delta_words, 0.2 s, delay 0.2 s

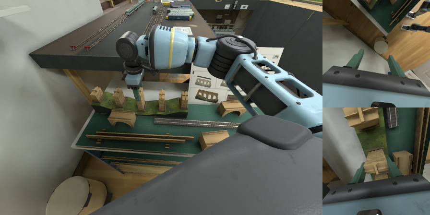R -105 350 380, 0 100 0, -7 0 -100, 56. L -443 151 232, -1 100 0, 42 1 -91, 70. Base. Head -26 50. Camera 473, 0 77 64, 100 0 0

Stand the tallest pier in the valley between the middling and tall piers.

R down 11 close 8 L right 0 B500500500 E501500
